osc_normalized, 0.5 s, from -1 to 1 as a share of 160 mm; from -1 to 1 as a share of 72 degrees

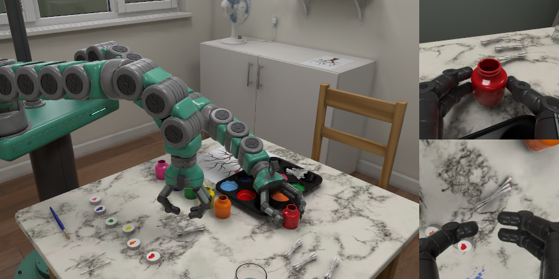R 815 -289 811, 0 0 -100, 95 32 0, 22, tips 0 -22 129, 12 18 131, -12 18 131. L 1033 -114 771, 73 -61 -32, -65 -76 -5, 40, tips 0 29 146, 12 -29 146, -12 -28 146. Camera 1228 -961 1389, -41 80 -43, 89 46 0

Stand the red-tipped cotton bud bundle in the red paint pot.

[0.002, 0.049, -0.057, 0.002, 0.003, 0.649, 0.67, 0.000, 0.000, 0.000, 0.000, 0.017, 0.006, 0.000, 0.017, 0.006, 0.001, 0.004, 0.000, 0.000, 0.000, 0.000, 0.60, 0.000, 0.000, 0.000, 0.000, 0.000, 0.000, 0.000, 0.000, 0.000]
